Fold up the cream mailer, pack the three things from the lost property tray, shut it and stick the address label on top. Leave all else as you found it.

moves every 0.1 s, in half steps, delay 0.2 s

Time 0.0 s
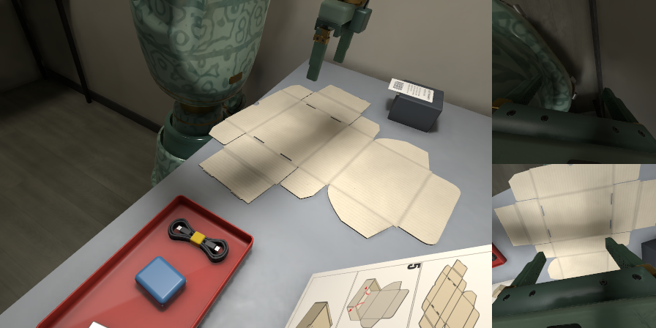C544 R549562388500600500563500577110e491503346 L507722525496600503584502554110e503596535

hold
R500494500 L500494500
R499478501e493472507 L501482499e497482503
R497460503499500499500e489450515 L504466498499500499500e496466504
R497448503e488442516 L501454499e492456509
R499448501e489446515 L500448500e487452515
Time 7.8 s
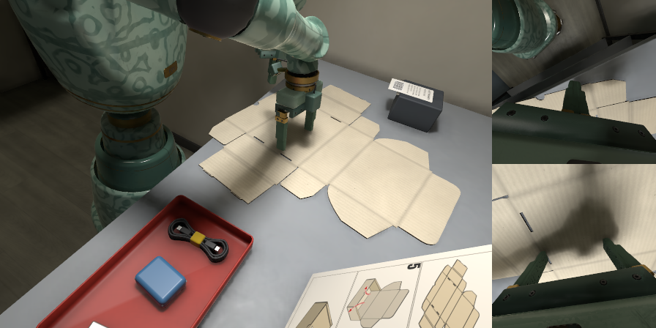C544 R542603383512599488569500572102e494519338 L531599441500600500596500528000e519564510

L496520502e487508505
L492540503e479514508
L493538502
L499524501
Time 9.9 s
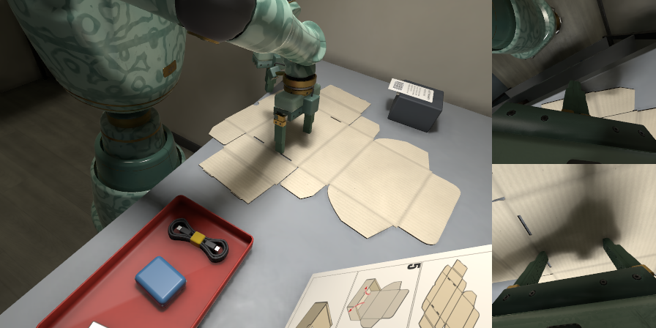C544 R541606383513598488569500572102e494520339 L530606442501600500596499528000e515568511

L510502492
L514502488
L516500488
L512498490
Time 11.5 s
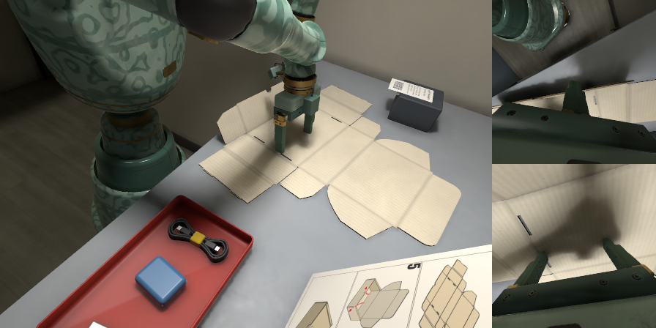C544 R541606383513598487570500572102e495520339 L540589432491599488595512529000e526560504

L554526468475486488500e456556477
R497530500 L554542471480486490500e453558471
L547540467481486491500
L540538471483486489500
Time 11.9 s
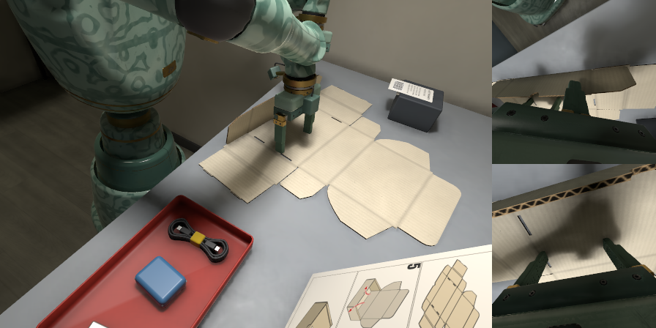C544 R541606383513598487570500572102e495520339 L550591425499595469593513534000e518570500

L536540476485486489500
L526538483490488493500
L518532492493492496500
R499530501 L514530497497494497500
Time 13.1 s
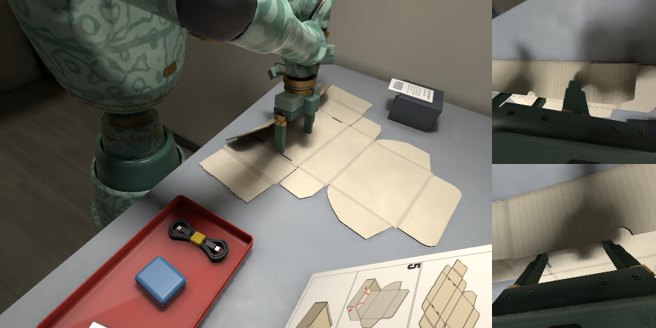C544 R542606383513598488570500572102e495520339 L553595424507594466587511547000e513574498

L490530585517492475500e449512567
L516540580517498472500
L540536566519502474500
L542530549516504479500
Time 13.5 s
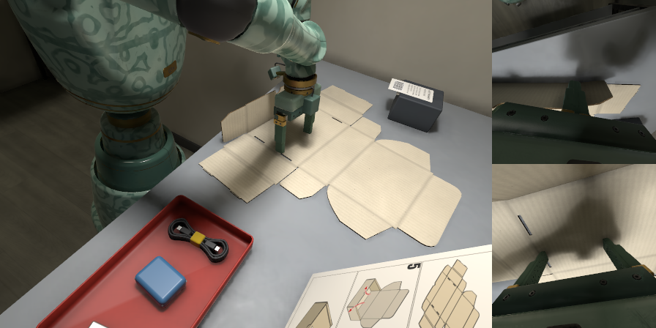C544 R542606383513598487570500572102e495520339 L551599441524595479585490552000e506575510

L531522537512504487500
L519512520507502493500
hold
hold
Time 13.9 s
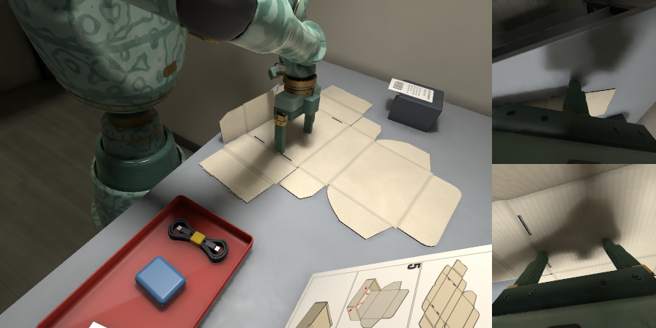C544 R542606383513598487570500572102e495520339 L558603449534593486584476548000e503574515

hold
hold
hold
L504504498
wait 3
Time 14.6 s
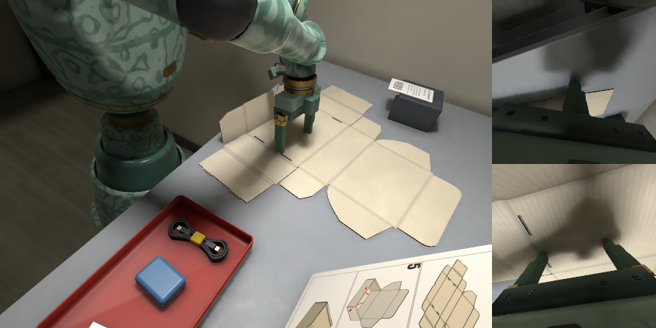C544 R542606383513598487570500572102e495520339 L558603449534593487584476548000e503575515

L521498489496502502500
L539492478490506502500
L545488465488508508500
L540486456488508516500
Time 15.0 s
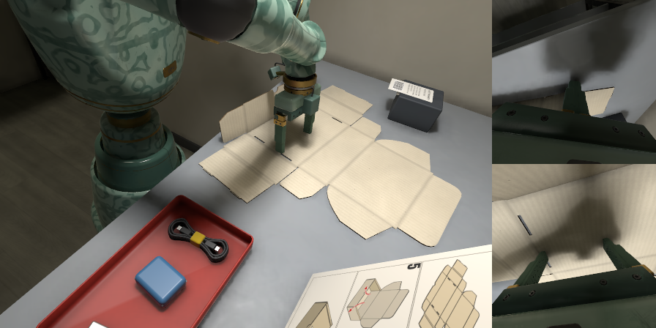C544 R542606383513598487570500572102e495520339 L562602447533593483585478547000e505574513

L527484444493508526500
L513486439496508531500e555484431
L493488437499506534500
L479494440503506535500
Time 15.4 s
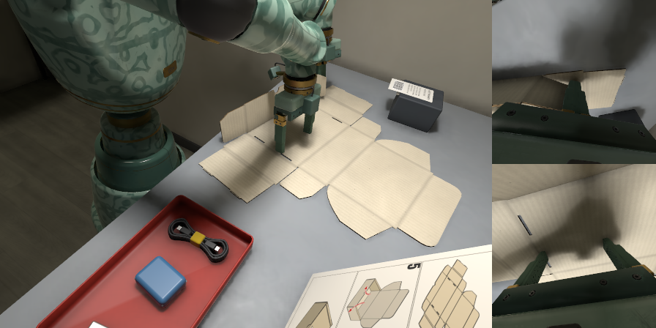C544 R542606383513598487570500572102e495520339 L567599435516596476590496543000e516571502

L469500448506504532500
L465504452508500529500
L464508459511500526500
L466510466512500525500
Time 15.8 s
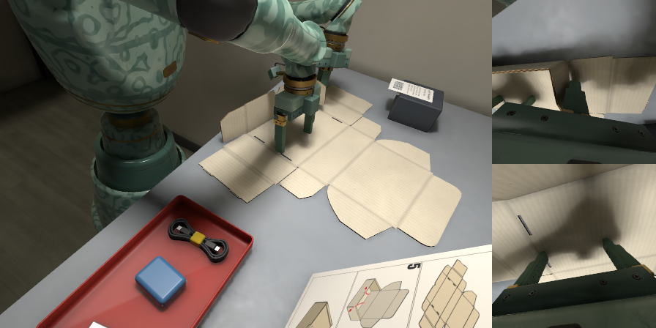C544 R542606383513598487570500572102e495520339 L560598424492598480590516541000e524566491

L461512475508494524500
L460510485504488522500
L464508495498488517500e490510505
L472504501496490510500
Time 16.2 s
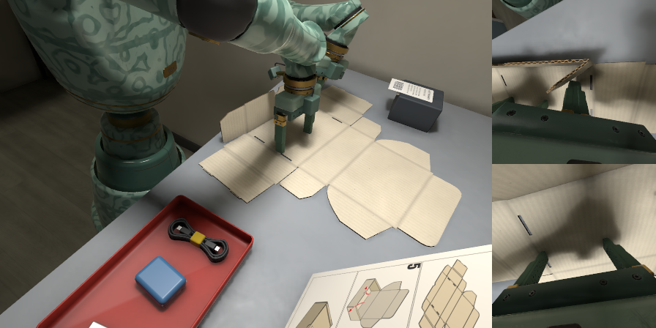C544 R542606383513598487570500572102e495520339 L552600418476596485584528546000e527564486

L485504502497494506500
hold
hold
L508502500501500499500
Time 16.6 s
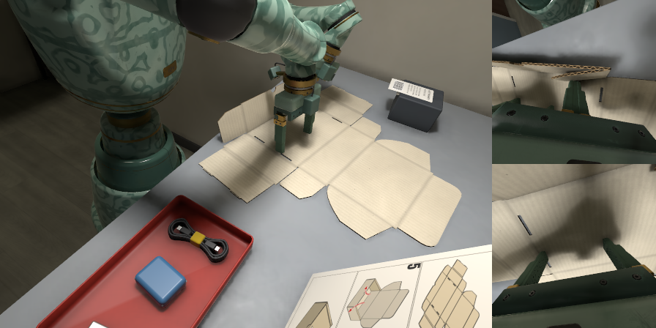C544 R542606383513598487570500572102e495520339 L548600419472594482581533549000e525565487

L532496497508494491500
L558492499513486482500
L568490511513484474500
L564492528511482470500
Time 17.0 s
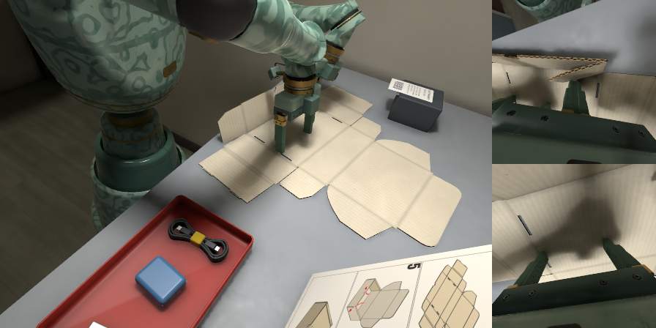C544 R542606383513598487570500572102e495520339 L554599418479597486580525555000e527563485

L555496547507482471500e494506530
L551500551503482476500e486512536
L565504521499484483500
L586506483497488489500
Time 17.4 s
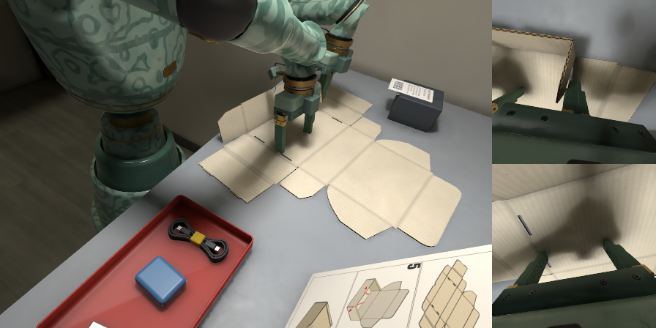C544 R542606383513598487570500572102e495520339 L566598427500600490575506566000e527563490

L596508463495492490500
L599506460492496488500
L602506463489498482500
L599504466486498479500
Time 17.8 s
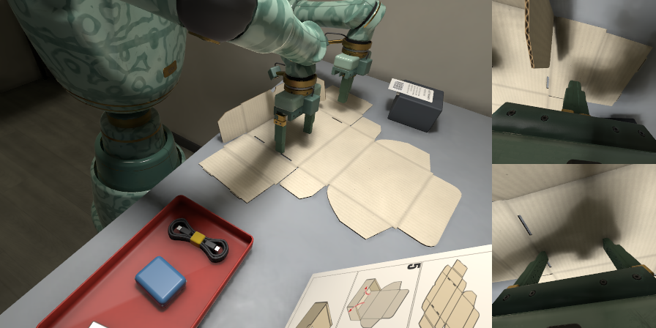C544 R542606383513598487570500572102e495520339 L585599421509599487571503571000e530559480

L581504474488498481500
L560502482491500486500
L535502488
L514502494498500496500
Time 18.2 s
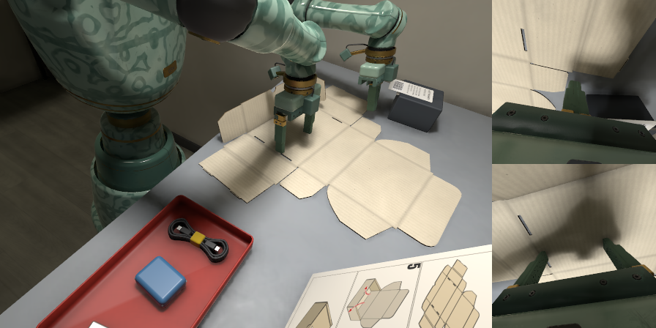C544 R542606383513598487570500572102e495520339 L601600416521596479570500571000e533553472

hold
hold
L503518494
L502530491
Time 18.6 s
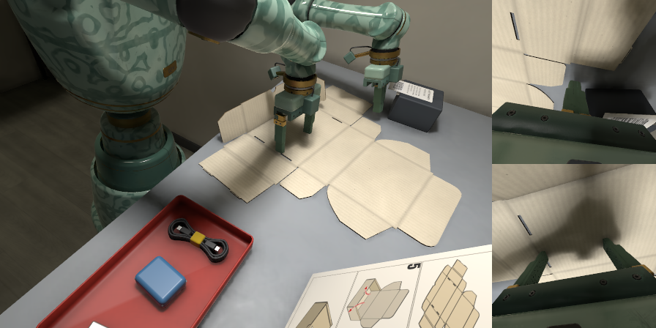C544 R542606383513598487570500572102e495520339 L603599415522595479570500571000e534552471

L500530492
L500522494
L498512493
L495506490
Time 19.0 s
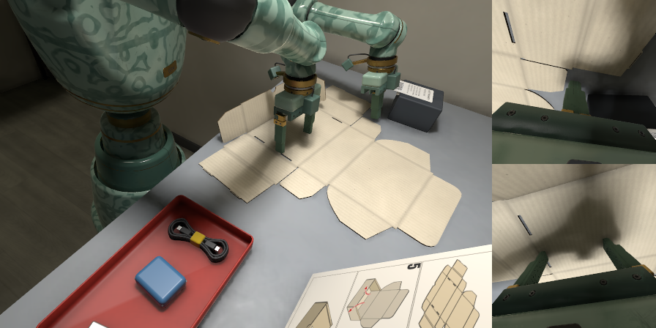C544 R542606383513598487570500572102e495520339 L602605414522595479570500571000e533553469

L491504489
L491504489
L497500492
L497492492
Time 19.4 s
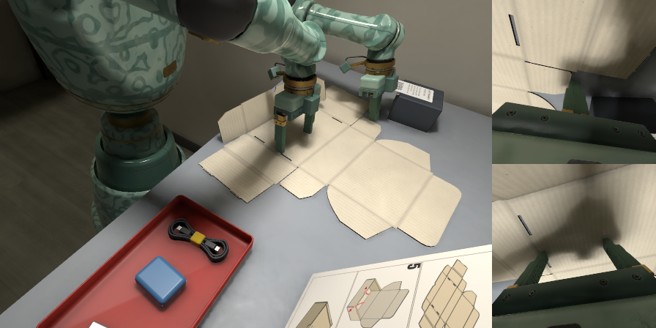C544 R542606383513598487570500572102e495520339 L601605413523595479570499572000e532554469

R499528501 L495482490
L494474489
L486462482
L479454475
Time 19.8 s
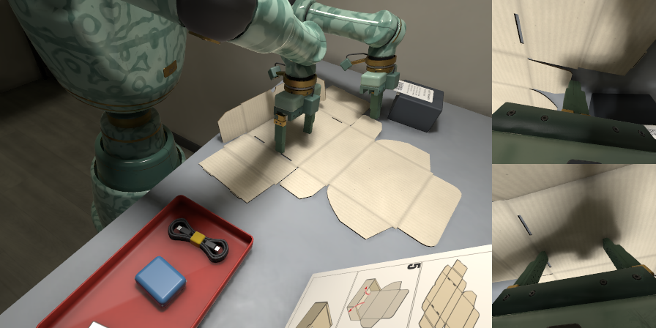C544 R542606383513598488570500572102e495520339 L601601412523595480570498572000e533553470

L472454466
L464460456
L455480448493502507500
L452506446491504510500
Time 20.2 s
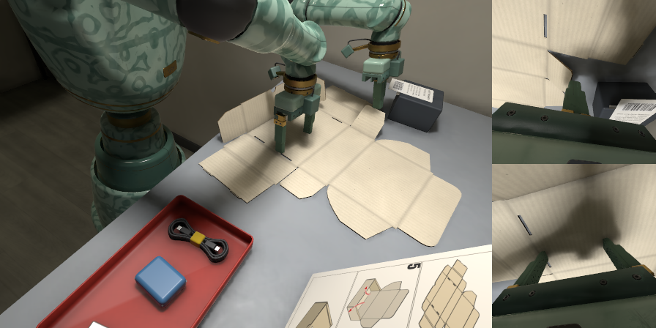C544 R542606383513598487570500572102e494520339 L596590407523595479570498572000e533553468

L455520448488506510500
L457524452489506509500
L461534456493504507500
L469542463495502506500
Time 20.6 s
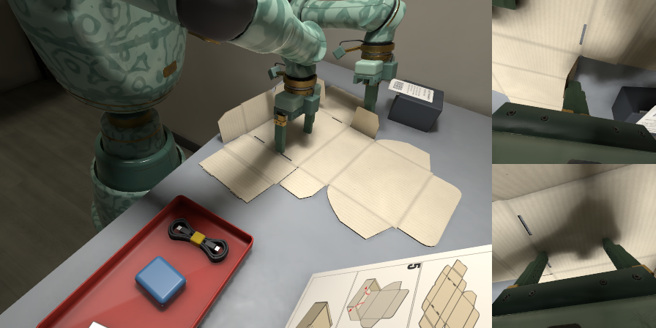C544 R542606383513598488570500572102e494520339 L585592396516595472572508569000e530556465

L478544474
L487538485
L494530492
L498520496
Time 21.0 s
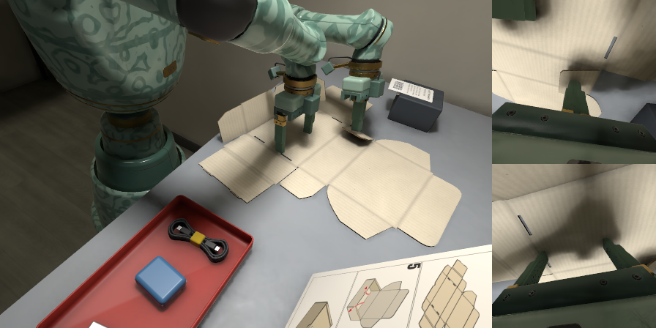C544 R542606383513598488570500572102e495520339 L579601390514594469572512568000e526560462

L501510499
hold
hold
R499504501 L510484507503500500500
R493480496500500500500 L512460514504498498500
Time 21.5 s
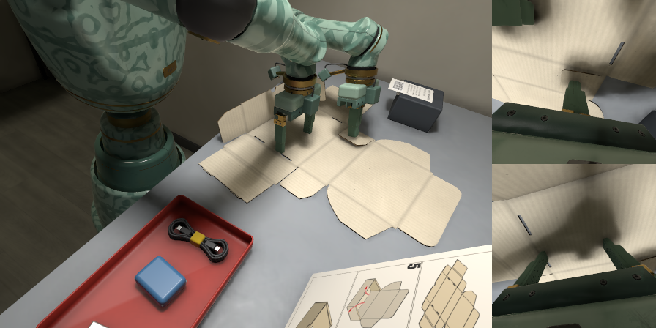C544 R542606383513598487570500572102e495520339 L579602390514594469572512568000e526560462

R464472478503500503500 L492446517510498501500
R429474457504500504460 L461452519516498504500
R410484445506498505460 L446468521516498504500
R407490448505494507460 L442488525516498504500
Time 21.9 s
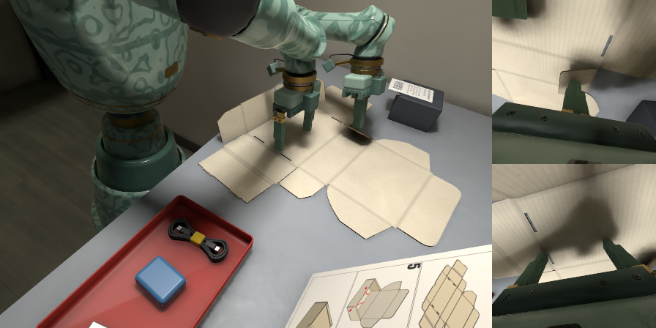C544 R536602380511599489570500572102e491516330 L578594393514596475572508569000e527559463

R404496453500490508460 L441510532513498504500
R405498459499486507460 L445524534511498502540
R404502469496484504475 L455540529509498502540
R403504485493484505500 L464550521507500501540
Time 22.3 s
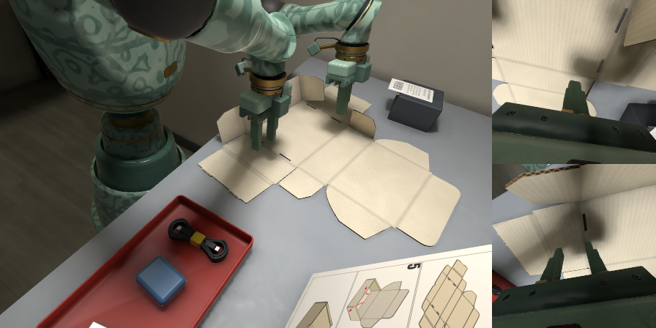C544 R516600369508599492566501575014e480512316 L566593399513598484570502571000e524564467

R408508508490482505500 L481544512503500500540
R417510532487482502500 L493532505500500500540
R437512548482482499500 L500518503500500500524
R460512556476484497500
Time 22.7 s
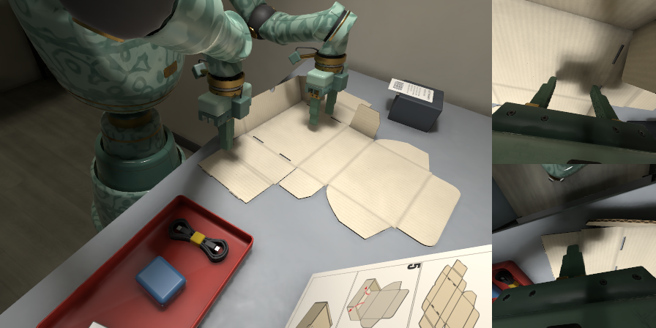C544 R496601369507599488555506583000e479511315 L560601402513598488570500571089e521569471

R494514551471488493500e573518610
R520516543471492490500
R531514528477496490500
R528510514483498489500
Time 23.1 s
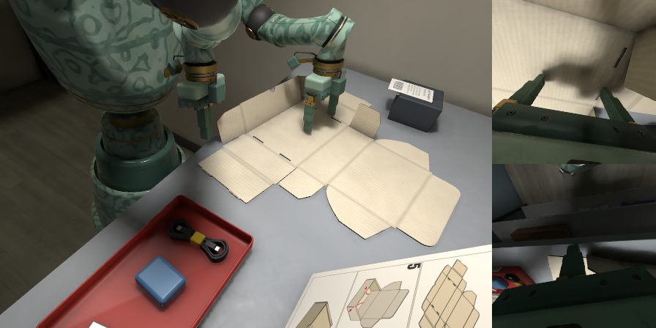C544 R491604380514595471547520586000e494514338 L560603403513598488570500571102e521569471

R517506505
R507502501
hold
hold
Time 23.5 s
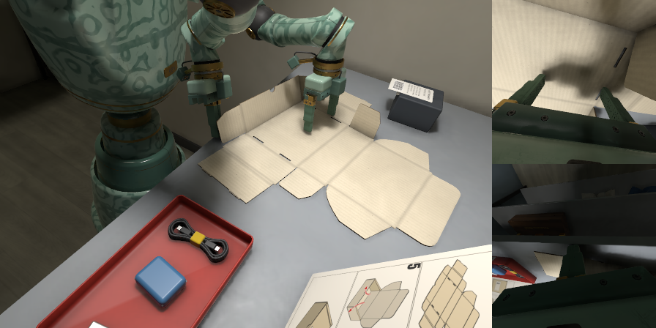C544 R496605383519590461547527584000e498514346 L560603402513598488570500571102e521569471

hold
hold
L497498500
hold
hold
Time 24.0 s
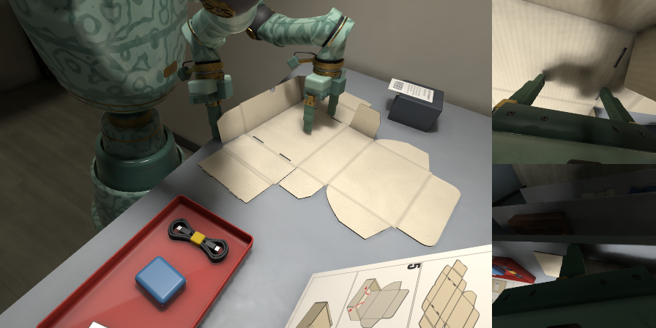C544 R496605383519590461547526584000e497514345 L560603402513598488570500571102e521569471

L499500501
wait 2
L500508500
L497520500503498500500
L494526500504498498500
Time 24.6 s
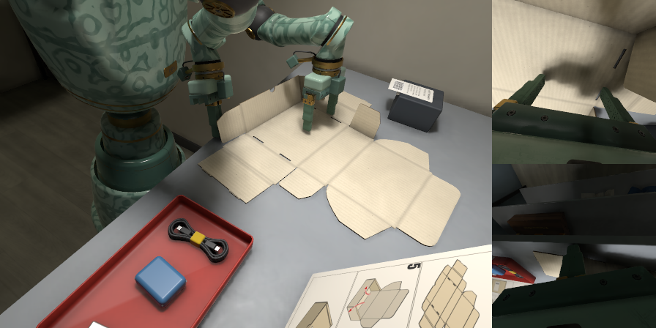C544 R496605383519590462547526584000e497514345 L560603403513598488570500571102e520569471

L497522500
L497528500
L497530500
L497532500
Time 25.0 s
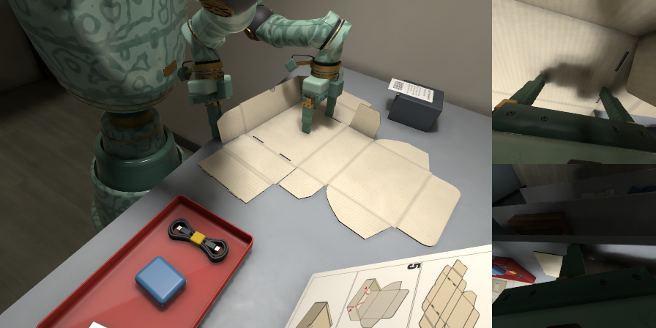C544 R496605383519590461547526584000e497514346 L560604403513598488569500572101e520569471

R501502499500500500500
hold
hold
R508492485503498497500 L497534500
R518484471507496495500
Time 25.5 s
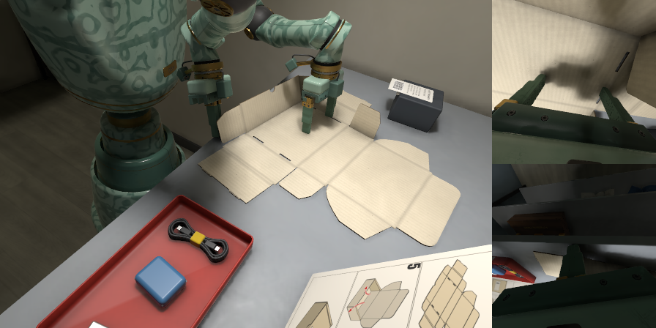C544 R496605383520590461547526584000e497514346 L560605403513598487569500572100e520569471

R534480463512494492500
R546478464517492491500
R557480476525490493500
R565484491532490497500
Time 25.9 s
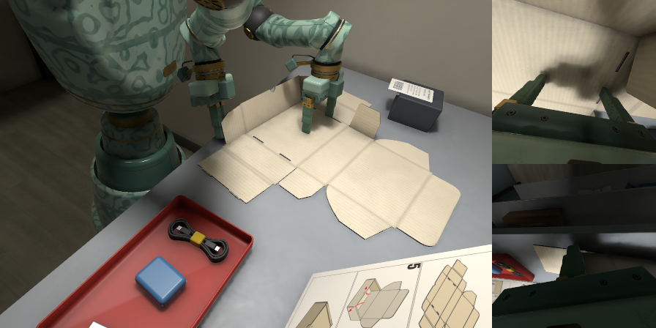C544 R500602377525591468545518587000e492509334 L560605403513598487570500572100e520569471

R564488510534492501500
R561492526534494504500
R555498534533496508500
R550502537529498510500
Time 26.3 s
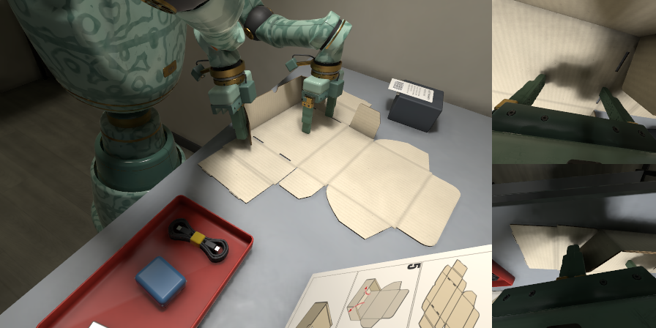C544 R513599377528596491539498592000e484509320 L560605403513598487570500572100e520569471

R537504531525498512500
R525506523520498510500
R519506518517500511500
R519506520517502511500
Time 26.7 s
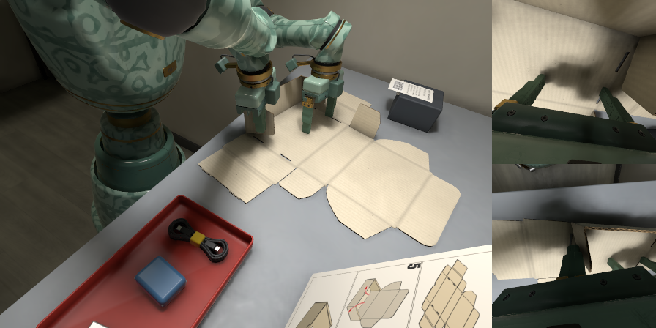C544 R521599384520597510539482591000e483514319 L560605403513598487570500572100e520569471

R517508529520506508500
R514510538521510503500
R506510535516512501500
R500506527510510498500
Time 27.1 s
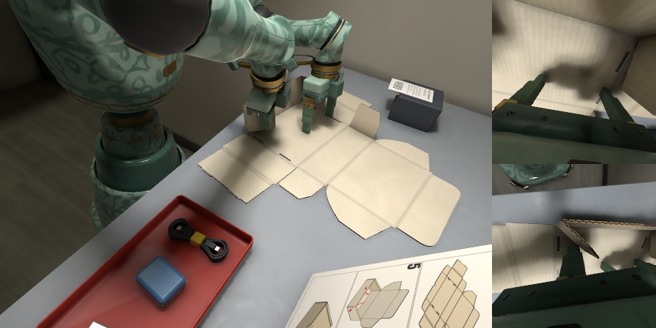C544 R525600389514596523543473586000e483520320 L560605403513598487570500572100e520569471

R499504516507506498500
hold
hold
R503500494499500501500
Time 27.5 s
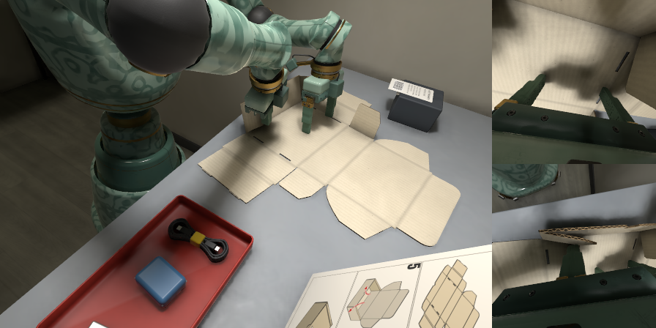C544 R525601395517594529548467581000e483522320 L560605403513598487570500572100e520569471

R504494469490506508500
R505488445481512512500
R493488434474516514500
R476492437471518511500
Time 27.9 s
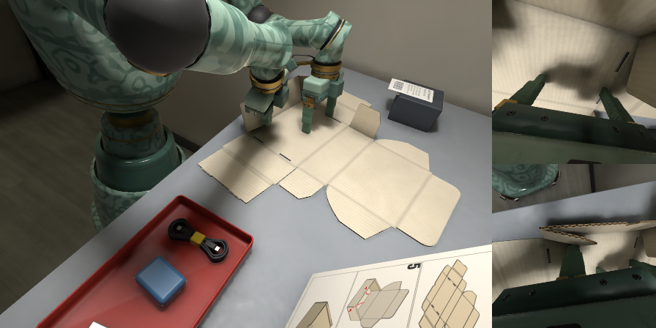C544 R525600390515596524551472581000e483519320 L560605403513598487570500572100e520569471

R459496444471520506500
R451500447473520503500
R483506433483516501500
R524510414490510499500
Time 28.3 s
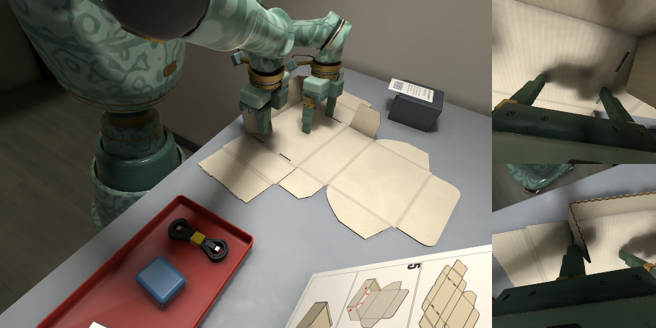C544 R518598378511599502563491577000e482511319 L560605403513598487570500572100e520569471

R544510405493508499500
R544508402493506499500
R542508400493504499500
R538508402491502498500
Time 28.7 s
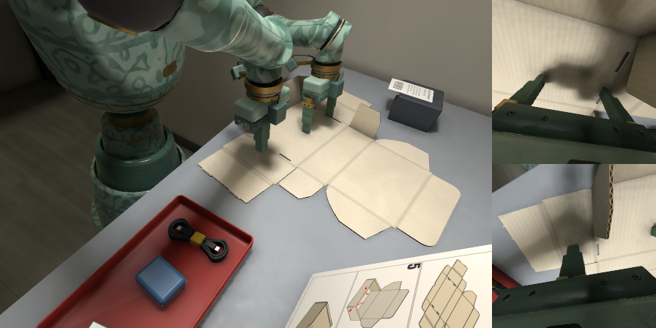C544 R522599360511599494569497572000e477510313 L560605403513598487570500572100e520569471

R530506422
R523504442496500499500
R513504468
hold
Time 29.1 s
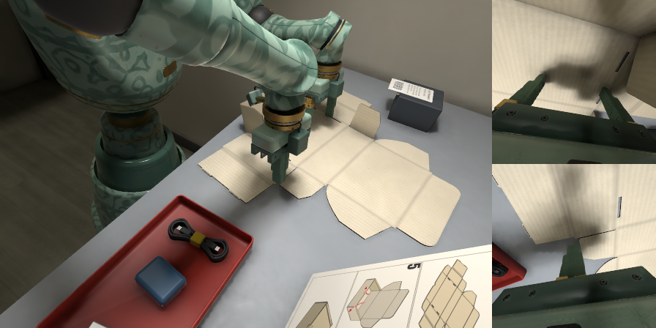C544 R528600342512599489570499571000e473510309 L560605403513598487570500572100e520569471

R504502498
hold
hold
hold
R504504498
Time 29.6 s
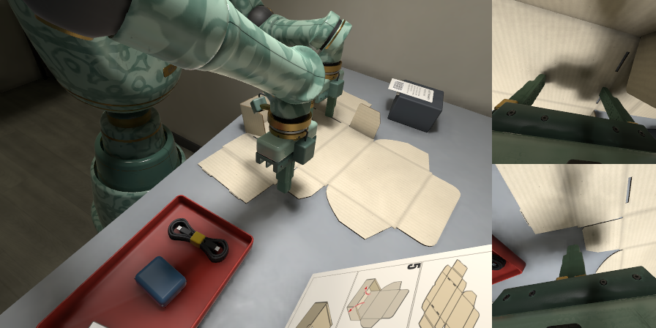C544 R529601339512599488570500571000e472510309 L560605403513598487570500572100e520569471

hold
R504504498
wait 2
R506516500
R507530501
R507532501
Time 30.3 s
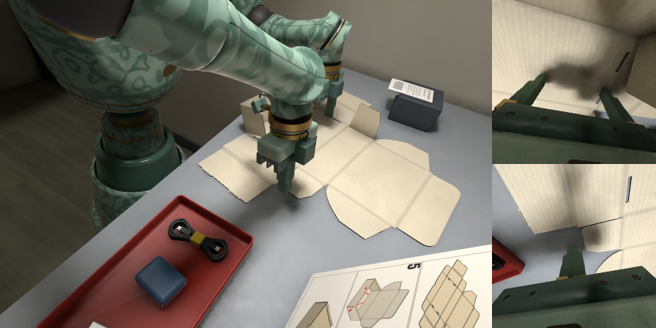C544 R530601339512599488570500571000e473511310 L560605403513598487570500572100e520569471

R507524501
R509512505
R510506507
R512504508
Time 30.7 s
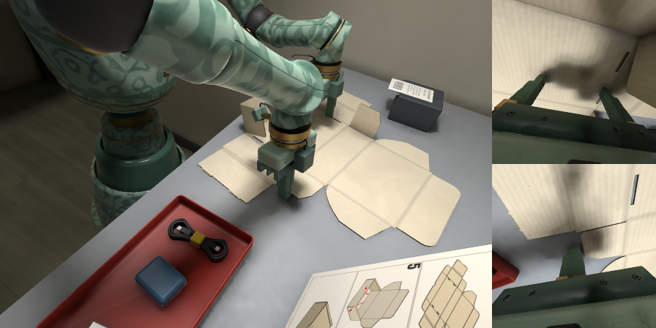C544 R531606340512599488570500571000e475514311 L560605403513598487570500572100e520569471

R512502508
R509498505500500500500
R507492504
R509480505
